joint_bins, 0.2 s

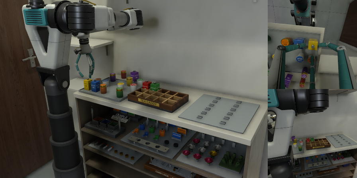R joints 84 4 -102 110 80 -81 44, 396 166 106, 0 0 -100, 45 89 0, 57, tips 0 -35 199, 30 17 200, -30 17 200. Torso joints 500. Base. Camera -755 -974 604, 77 53 -36, 55 -83 -4

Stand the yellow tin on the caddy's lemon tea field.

125 127 127 127 125 128 145 83 128 128 128 128 128 128 128 128 128 128 128 128 128
